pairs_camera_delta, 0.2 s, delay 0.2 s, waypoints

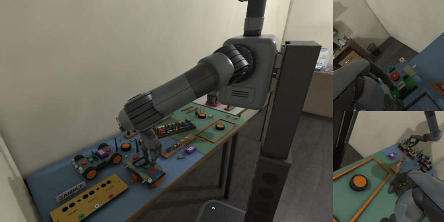R 333 -41 1270, 4 91 42, -59 35 -72, 31, tips 17 14 109, 27 79 110, 6 44 75, -13 40 67. L -70 224 833, 4 91 42, -65 -29 70, 11, tips 28 -25 125, 26 -72 125, 6 -35 77, -12 -33 67. Base. Camera 632, -4 -91 -42

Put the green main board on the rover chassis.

R: position x=+0 y=+0 z=+0 rotation rx=+0.0 ry=-0.5 rz=-0.1 thumb thumb_x=+0 thumb_y=+0 thumb_z=+0 index index_x=+0 index_y=+0 index_z=+0 middle middle_x=+0 middle_y=+0 middle_z=+0 ring ring_x=+0 ring_y=+0 ring_z=+0 | L: position x=+0 y=+4 z=+2 grip=-11 thumb thumb_x=+1 thumb_y=-10 thumb_z=-2 index index_x=-1 index_y=+11 index_z=-2 middle middle_x=+0 middle_y=+0 middle_z=+1 ring ring_x=+0 ring_y=+0 ring_z=+0 | base forward=+0 left=+0 turn_left=+0.0
